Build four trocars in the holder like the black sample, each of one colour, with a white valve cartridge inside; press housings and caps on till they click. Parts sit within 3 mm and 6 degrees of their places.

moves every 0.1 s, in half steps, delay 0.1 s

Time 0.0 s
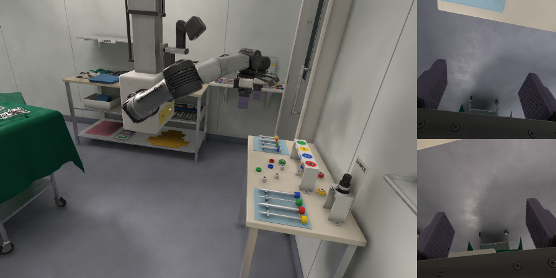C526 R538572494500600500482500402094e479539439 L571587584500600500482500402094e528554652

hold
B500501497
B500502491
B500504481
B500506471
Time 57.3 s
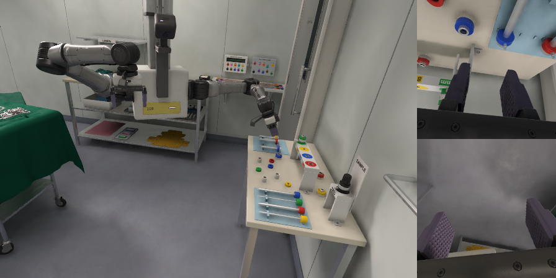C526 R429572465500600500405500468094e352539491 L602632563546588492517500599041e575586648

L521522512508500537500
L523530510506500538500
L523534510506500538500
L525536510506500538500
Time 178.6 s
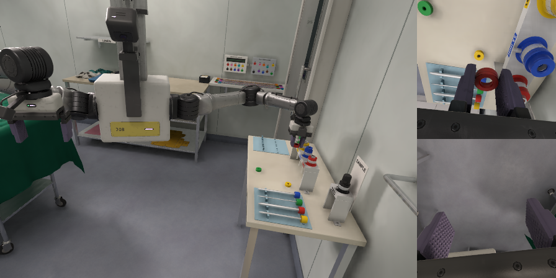C526 R397572390500600500402500482094e325539426 L610619500499600500599501483028e560581567

L564474433
L553484447
L533502467
L517516484
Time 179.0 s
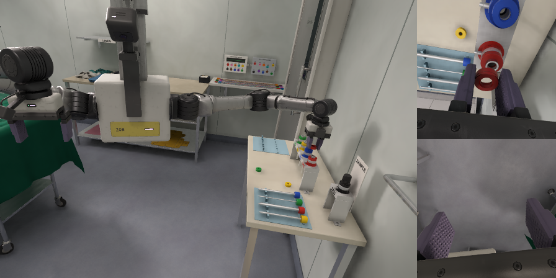C526 R397572390500600500402500482094e325539426 L622614488499600500599501483028e568582548

L506516497
hold
hold
hold
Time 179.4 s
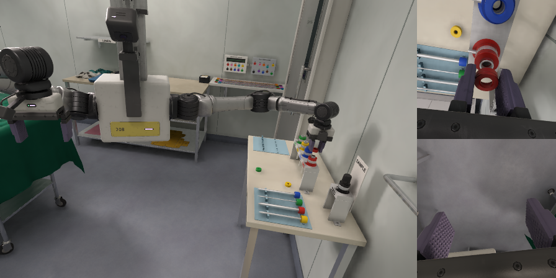C526 R397572390500600500402500482094e325539426 L624616486500600500599500483028e569582545

L500510502488498501500
L502520504478498504500
L503526506476500504500
L500524504482500504500
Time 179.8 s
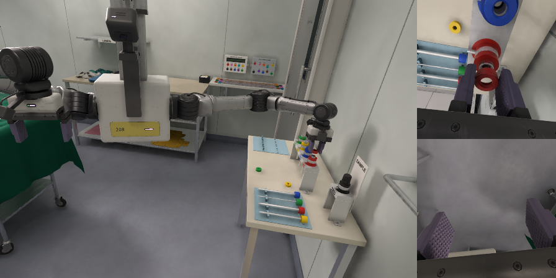C526 R397572390500600500402500482094e325539426 L624619486498600491599500484028e568582548

L500518500
L500512498
L500506496
L499502494
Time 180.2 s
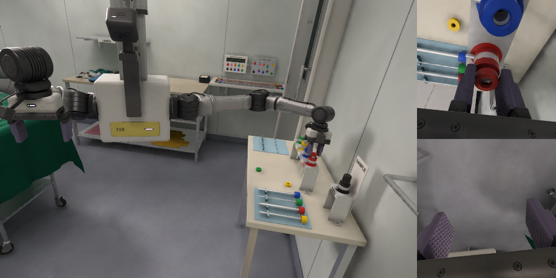C526 R397572390500600500402500482094e325539426 L624622486497599485599501484028e568582551

L500502496508500499500
L500504498516500496500
L500504500520500496500
L500504500522500496500
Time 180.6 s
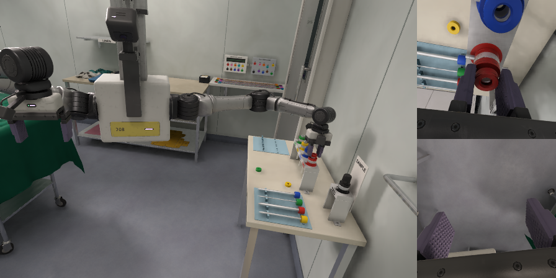C526 R397572390500600500402500482094e325539426 L624623486498600492599500484028e568582549

L500504502
L500504502506500499500
hold
hold
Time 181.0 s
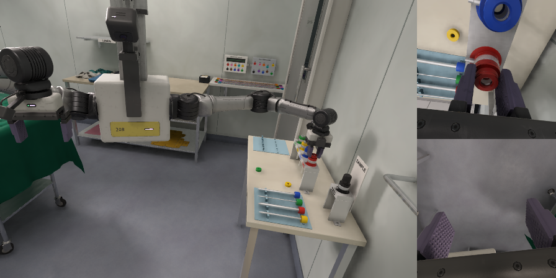C526 R397572390500600500402500482094e325539426 L624624486500600500599500484028e569582546

hold
L498510500
L496518500
L494526501
L492532501
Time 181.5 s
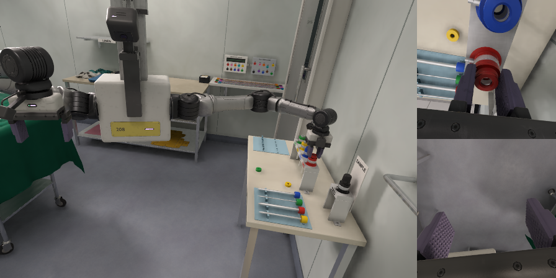C526 R398572390500600500402500482094e325539426 L624624486500600500599500484028e569582546

L492532503
hold
hold
hold
L494518501
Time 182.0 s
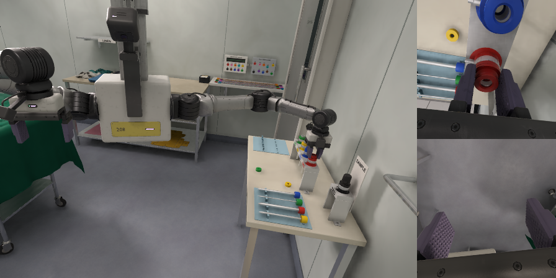C526 R398572390500600500402500482094e325539426 L624625486500600499599500484028e569582547

L498510500500500500500
L500504500
L500500500500500500517
hold
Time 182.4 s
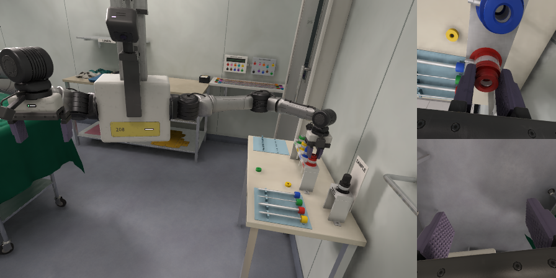C526 R397572390500600500402500482094e325539426 L624625486500600499599500484028e569582547

hold
hold
hold
hold
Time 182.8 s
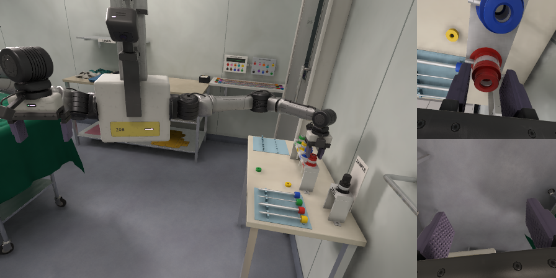C526 R397572390500600500402500482094e325539426 L624625486500600499599500484044e569582547

hold
hold
L500480500
L498460502500500500496
L481452512e494504521
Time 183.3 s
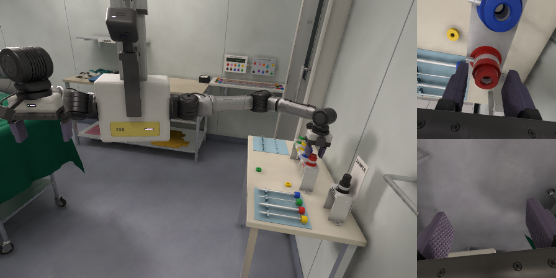C526 R397572390500600500402500482094e325539426 L624622486500600499599500484045e569582546

L458460524500502500500
L433490539500506500500
L420522548502508502500
L417544550500510502500
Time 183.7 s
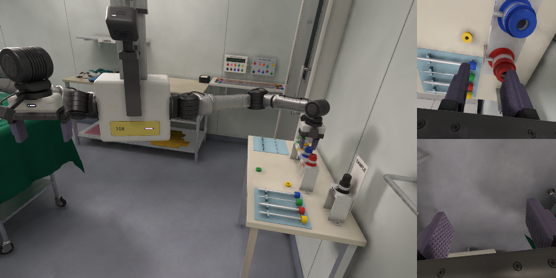C526 R397572390500600500402500482094e325539426 L614617491501600499598499482041e566582554

L418556546500510502500
L422564544500512502500
L426570543500514502500
L430572541500514500500e461502554
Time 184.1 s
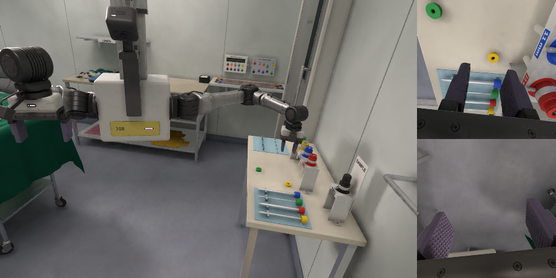C526 R397572390500600500402500482094e325539426 L598628501500600500597500474041e558581570

L432574541500514500500e461508552
L433572539500512502500
L437566536500512502500
L445558532500512500500
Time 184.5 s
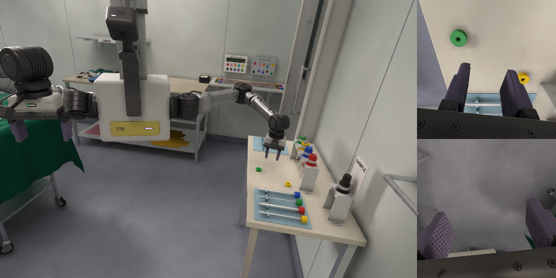C526 R397572390500600500402500482094e325538426 L584643509500600500594500465041e550581581

L454548527500510500500
L466536519500506500500e482506520
L477524514500504500500
L489512507
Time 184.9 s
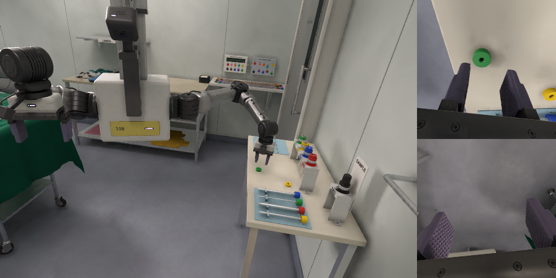C526 R397572390500600500402500482094e325539426 L575652514501600500591499459041e545581586

hold
hold
hold
hold
L500516500
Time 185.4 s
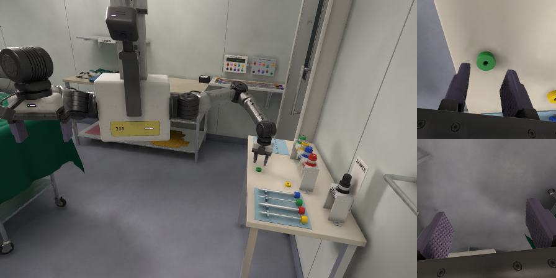C526 R397572390500600500402500482094e325539426 L574653515500600500591500459041e544582587

L500532498
L500540498
L500540498
L500534500
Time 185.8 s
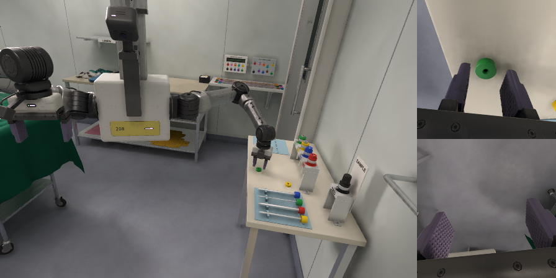C526 R397572390500600500402500482094e325539426 L574660514500600500591500459041e546583585

L500526500e507512491
L500514500e502510498
L500506500
hold
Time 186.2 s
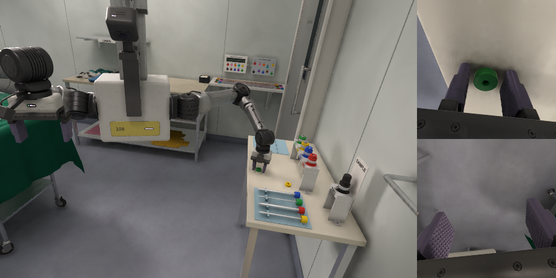C526 R397572390500600500402500482094e325539426 L574664514500600500591500459041e547584584

hold
L500500500500502500460
L500500500500502502460
L500500500500500502460
hold
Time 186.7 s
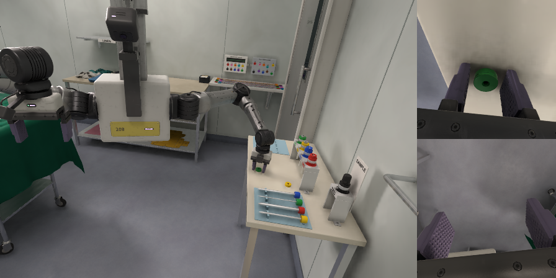C526 R397572390500600500402500482094e325539426 L574664514500600500591500458041e547584584

L500500500500500500460
hold
hold
hold
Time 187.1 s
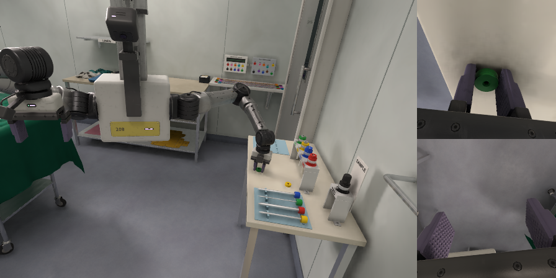C526 R397572390500600500402500482094e325539426 L574664514500600500591500458028e547584584

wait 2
L504478502
L513456505
L536438517
L561434528e487490511
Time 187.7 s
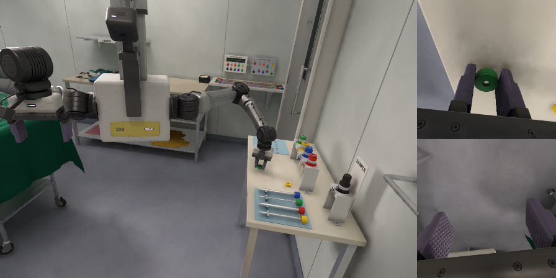C526 R397572390500600500402500482094e325539426 L576659515499600500591500458028e546583585

L578430537e487492513
L582430536e496492502
L582428536e502488498
L582430536
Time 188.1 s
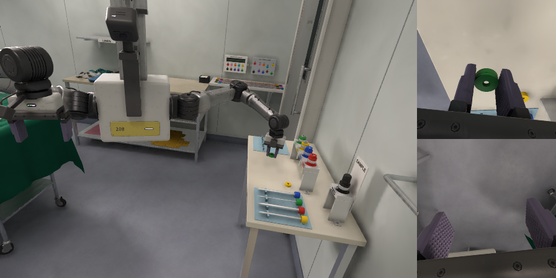C526 R397572390500600500402500482094e325539426 L591644522499600500591501458028e544581587

L582428536
L582430536
L582428536
L582430538e525492471
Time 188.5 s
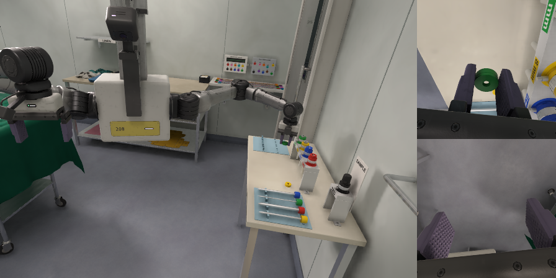C526 R397572390500600500402500482094e325539426 L608629530499600500591501458028e546578584

L582434536500500498500
L582440536
L576456533
L565476528
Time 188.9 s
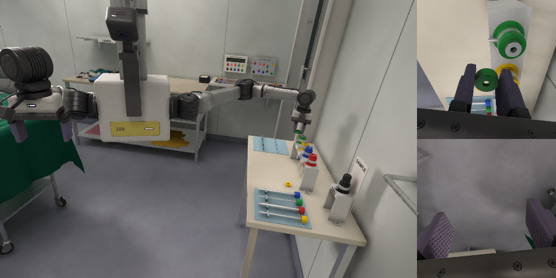C526 R397572390500600500402500482094e325539426 L625616538499600499591500458028e552576577

L542500520
L521516510
L508518503
hold
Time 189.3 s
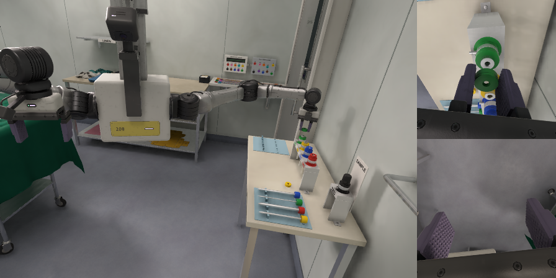C526 R397572390500600500402500482094e325539426 L633616541500600500591500458028e557575571

hold
hold
L500510498512500495500
L500520496521500492500
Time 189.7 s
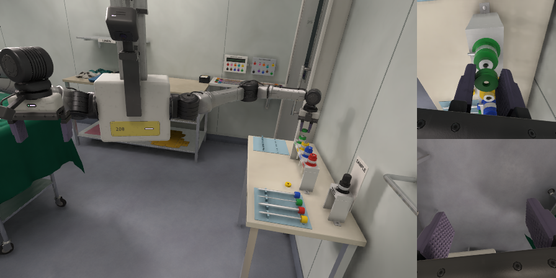C526 R397572390500600500402500482094e325539426 L633616541500600500591500458028e557576571

L500524496521500492500
L500524498515500492500
L498518502
L500510502
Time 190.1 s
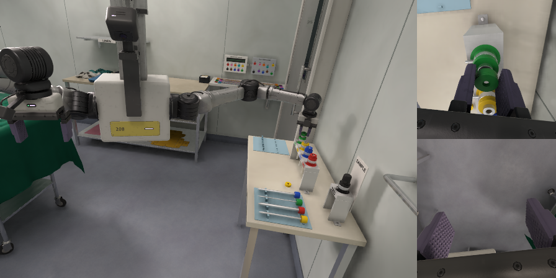C526 R397572390500600500402500482094e325539426 L633621540506599514591500458028e557574570

L502504504
L502504504
L502502504494500503500
L500502502487500507500
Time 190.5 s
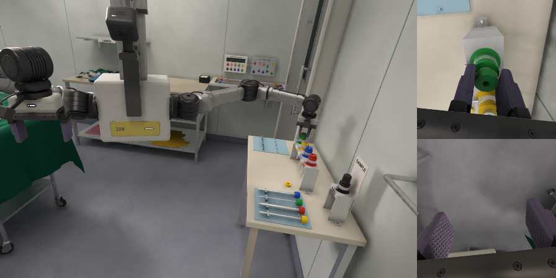C526 R397572390500600500402500482094e325539426 L633623541506599514591500458028e557575571

L500504500481500510500
L500504498481500508500
L500504498486500505500
L498504500
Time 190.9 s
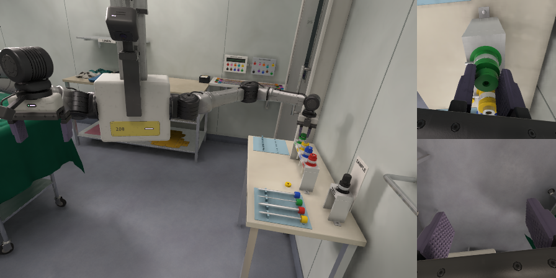C526 R397572390500600500402500482094e325539426 L633623541500600501591500458028e557577571

L500504500
L500502500
hold
hold
L498508500
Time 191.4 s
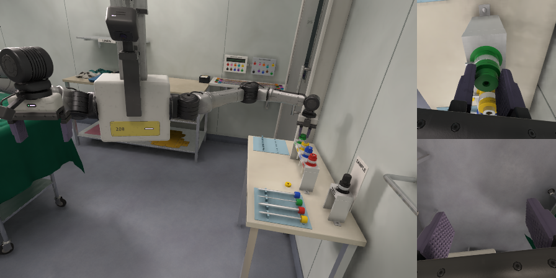C526 R397572390500600500402500482094e325539426 L633624541500600500591500458028e557578571

L496518498
L494524499
L492530499
L492530499
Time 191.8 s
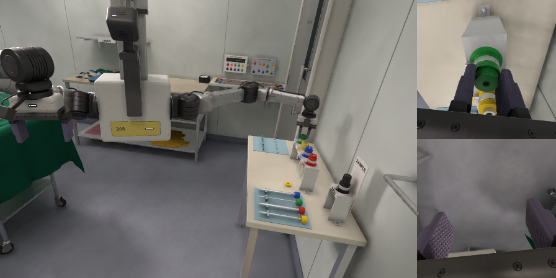C526 R398572391500600500402500482094e325539426 L633624541500600500591500458028e557578572

hold
hold
hold
L494518499
L498508500
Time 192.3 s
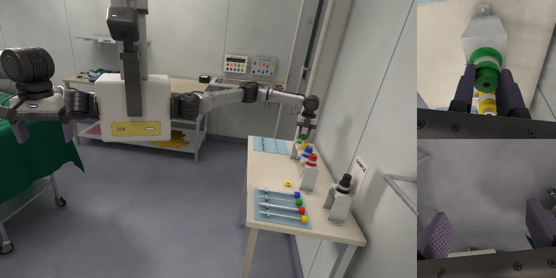C526 R398572391500600500402500482094e325539426 L633625541500600499591499458028e556578572

L498504500500500500500
L500500500500500500517
hold
hold
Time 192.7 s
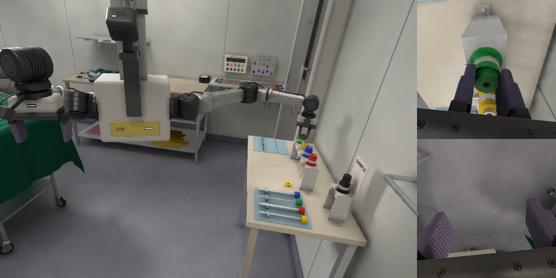C526 R397572390500600500402500482094e325539426 L633625541500600499591499458028e557578571

hold
hold
hold
hold
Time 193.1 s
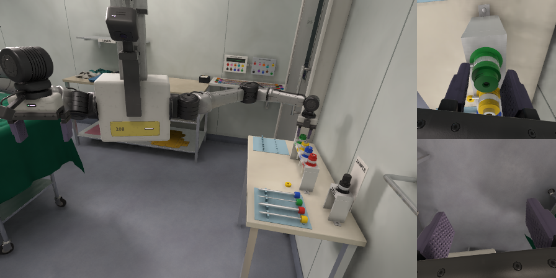C526 R397572390500600500402500482094e325539426 L633625541500600500591500458045e557578571

hold
L500476500
L496454498500500500496
L481444486500502500500
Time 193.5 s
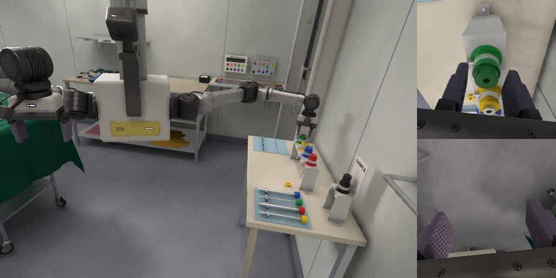C526 R397572390500600500402500482094e325539426 L633622541500600500591500458045e557577571

L459452468500506500500
L433470448500512500500e477494530
L417492436500516500500e479504530
L418514426500520500500e484506522
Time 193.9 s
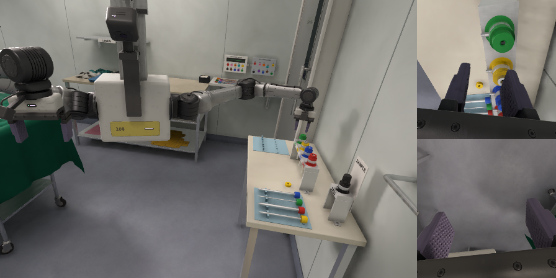C526 R397572390500600500402500482094e325539426 L623613533501600500588499453041e554574575

L426528419500526502500
L441542415500532502500
L453552412498536502500
L465562413498538502500
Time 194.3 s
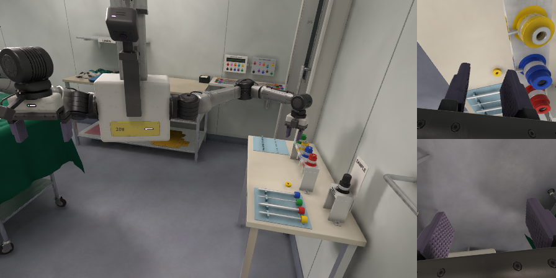C526 R397572390500600500402500482094e325539426 L609619517501600500577500437041e552575577

L475566414500538500500
L482568415500538500500
L482568415500538500500e535522446
L482568419500538500500
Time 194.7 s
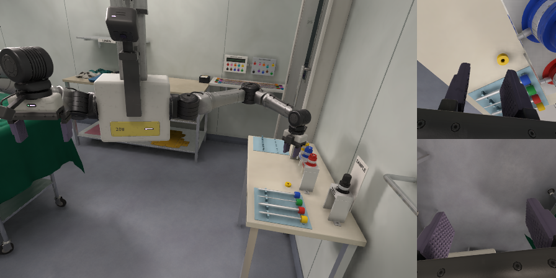C526 R397572390500600500402500482094e325539426 L604633499500600500558500418041e559578569

L483566425498536500500
L486564443498528500500
L490562461500518500500
L496552480500510500500
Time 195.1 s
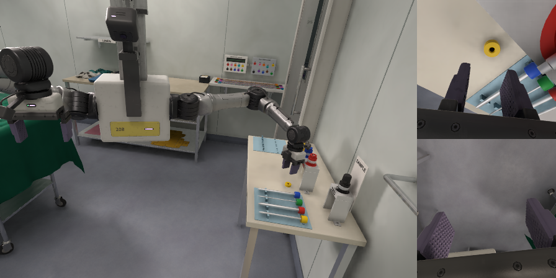C526 R397572390500600500402500482094e325539426 L601647485500600500537500407041e565581558

L499538494
L500520500
hold
L500500500
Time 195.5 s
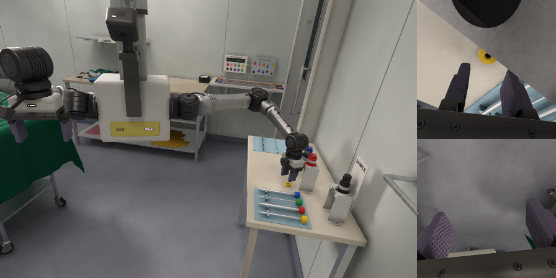C526 R397572390500600500402500482094e325539426 L601654484500600500535500406041e566582554

hold
L500502500
L500514500
L502528500
L502538500
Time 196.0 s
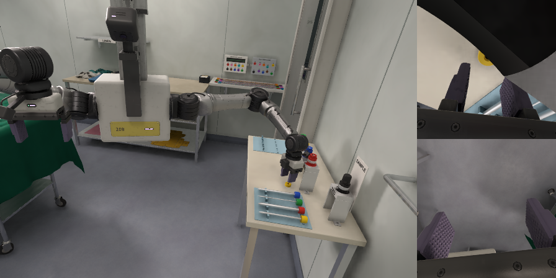C526 R397572390500600500402500482094e325539426 L601655484500600500535500406041e566582554

L500542500
L500536500
L500526500
L502514500
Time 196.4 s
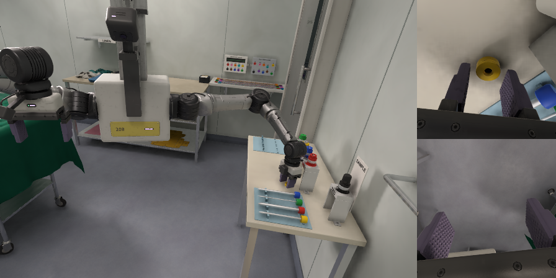C526 R397572390500600500402500482094e325539426 L601663484500600500535500406041e567583551

hold
L500500500
hold
L500500500500500500460
L500500500500500500460
L500500500500500500460
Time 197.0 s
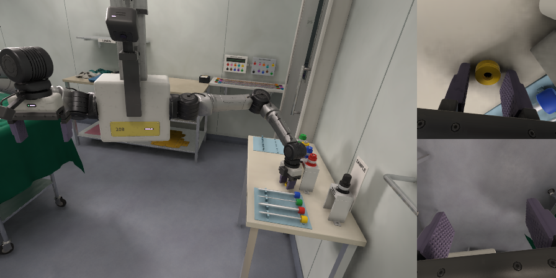C526 R397572390500600500402500482094e325539426 L601664484500600500535500406041e568583550

hold
L500500500500500500464
hold
hold
